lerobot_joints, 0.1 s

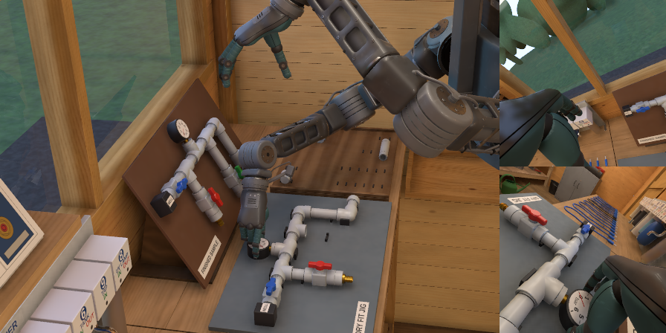R joints 44 24 -55 80 68 -61 -36, 564 -40 35, 0 0 -100, 30 95 0, 34, tips 15 13 125, 15 78 125, 6 46 62, -10 43 56. L joints 111 34 -70 88 -104 101 -129, 565 143 554, 0 0 -100, -100 0 0, 96, tips 15 12 123, 21 -106 124, 4 -106 125, -13 -107 122. Torso joints 629. Base. Camera 686 1536 1107, -6 -88 -47, -99 10 -5
{"right_j1.pos": 44.2, "right_j2.pos": 24.1, "right_j3.pos": -54.5, "right_j4.pos": 79.5, "right_j5.pos": 68.3, "right_j6.pos": -61.4, "right_j7.pos": -36.1, "right_grip.pos": 36, "right_thumb_x.pos": 14.6, "right_thumb_y.pos": 12.5, "right_thumb_z.pos": 124.5, "right_index_x.pos": 14.7, "right_index_y.pos": 78.0, "right_index_z.pos": 125.2, "right_middle_x.pos": 6.0, "right_middle_y.pos": 45.5, "right_middle_z.pos": 62.3, "right_ring_x.pos": -10.0, "right_ring_y.pos": 43.5, "right_ring_z.pos": 56.0, "left_j1.pos": 111.1, "left_j2.pos": 34.2, "left_j3.pos": -69.5, "left_j4.pos": 88.4, "left_j5.pos": -103.6, "left_j6.pos": 100.8, "left_j7.pos": -129.4, "left_grip.pos": 100, "left_thumb_x.pos": 15.1, "left_thumb_y.pos": 12.0, "left_thumb_z.pos": 123.1, "left_index_x.pos": 21.1, "left_index_y.pos": -105.6, "left_index_z.pos": 124.2, "left_middle_x.pos": 4.0, "left_middle_y.pos": -106.2, "left_middle_z.pos": 125.3, "left_ring_x.pos": -12.6, "left_ring_y.pos": -106.9, "left_ring_z.pos": 121.5, "t1.pos": 629.5, "forward.pos": 0.0, "left.pos": 0.0, "turn_left.pos": 0.0}

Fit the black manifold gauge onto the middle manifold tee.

{"right_j1.pos": 44.2, "right_j2.pos": 24.1, "right_j3.pos": -54.5, "right_j4.pos": 79.5, "right_j5.pos": 68.4, "right_j6.pos": -61.4, "right_j7.pos": -36.2, "right_grip.pos": 33, "right_thumb_x.pos": 14.6, "right_thumb_y.pos": 12.5, "right_thumb_z.pos": 124.5, "right_index_x.pos": 14.7, "right_index_y.pos": 78.1, "right_index_z.pos": 125.2, "right_middle_x.pos": 6.1, "right_middle_y.pos": 45.5, "right_middle_z.pos": 62.2, "right_ring_x.pos": -10.0, "right_ring_y.pos": 43.5, "right_ring_z.pos": 56.0, "left_j1.pos": 111.1, "left_j2.pos": 34.2, "left_j3.pos": -69.5, "left_j4.pos": 88.4, "left_j5.pos": -103.6, "left_j6.pos": 100.8, "left_j7.pos": -129.3, "left_grip.pos": 100, "left_thumb_x.pos": 15.0, "left_thumb_y.pos": 11.9, "left_thumb_z.pos": 123.1, "left_index_x.pos": 21.1, "left_index_y.pos": -105.6, "left_index_z.pos": 124.2, "left_middle_x.pos": 4.0, "left_middle_y.pos": -106.2, "left_middle_z.pos": 125.3, "left_ring_x.pos": -12.6, "left_ring_y.pos": -106.9, "left_ring_z.pos": 121.5, "t1.pos": 629.5, "forward.pos": 0.2, "left.pos": 0.1, "turn_left.pos": 0.0}
